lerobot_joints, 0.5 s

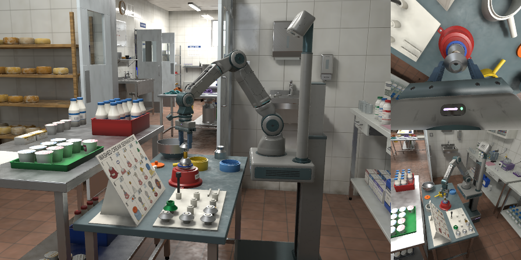R joints 2 27 35 106 -18 53 -3, 493 205 196, -1 1 -100, 70 -72 -1, 57. Torso joints 466. Base. Camera 229 2030 609, 11 -98 -18, -99 -12 0
{"j1.pos": 2.3, "j2.pos": 26.9, "j3.pos": 35.1, "j4.pos": 106.0, "j5.pos": -18.4, "j6.pos": 53.0, "j7.pos": -3.1, "grip.pos": 52, "t1.pos": 466.1, "forward.pos": 0.0, "left.pos": 0.0, "turn_left.pos": 0.0}

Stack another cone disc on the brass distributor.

{"j1.pos": 1.9, "j2.pos": 27.6, "j3.pos": 34.6, "j4.pos": 106.6, "j5.pos": -19.1, "j6.pos": 51.8, "j7.pos": -2.6, "grip.pos": 47, "t1.pos": 466.0, "forward.pos": 0.0, "left.pos": 0.0, "turn_left.pos": 0.0}
